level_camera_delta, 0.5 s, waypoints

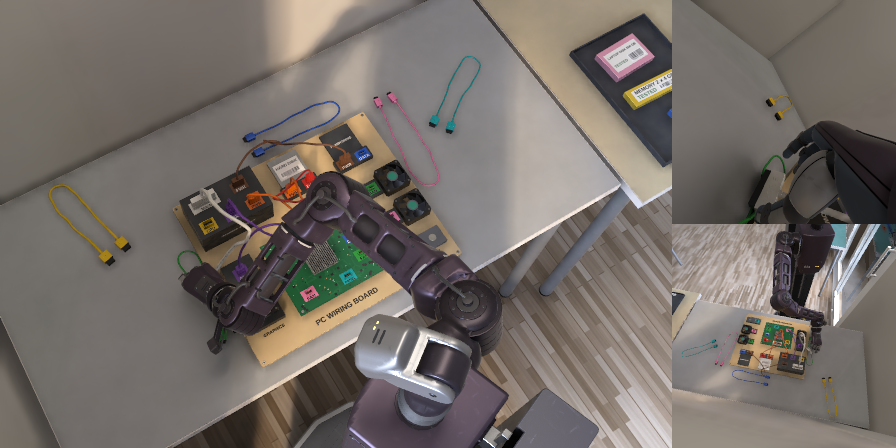R -209 1530 525, -4 95 32, -82 -22 53, 39, tips 12 4 104, 13 74 105, 5 37 63, -8 34 55, -18 33 50. Base. Camera 1583, 3 92 40, 100 -3 0

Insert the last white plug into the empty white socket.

R505509514498500501506t500496500i500504500m500500500r500500499l500500500 B500500500
